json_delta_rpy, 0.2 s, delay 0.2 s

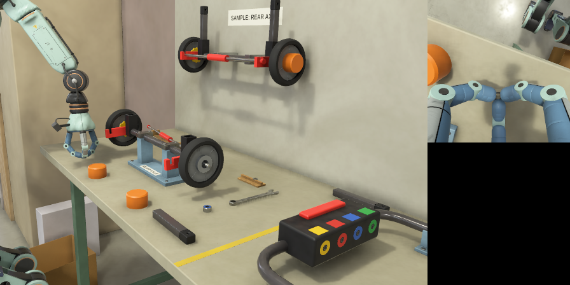R 294 -181 32, 0 -11 -99, 18 98 -11, 7, tips 0 -13 132, 10 6 132, -10 6 133. Base. Camera -106 -1440 422, 58 78 -25, 81 -59 2

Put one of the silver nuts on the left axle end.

{"arm": {"position": {"x": 8.5, "y": 15.4, "z": 9.4}, "rotation": {"roll": -5.0, "pitch": 3.4, "yaw": 9.7}, "grip": 0.00}}
